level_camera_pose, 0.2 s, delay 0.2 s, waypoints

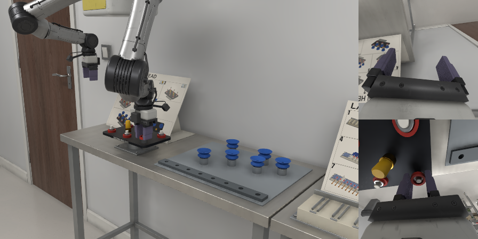R -129 405 1267, 0 100 0, 74 0 -67, 31. L -437 257 1745, 0 100 0, -50 0 86, 94. Base. Camera 489, 0 26 97, 100 -1 0
R468601567500600500574500433031 L391564686500600500450500586094 B500500500

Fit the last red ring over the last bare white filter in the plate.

R468602567501600500574500433027 B500500499
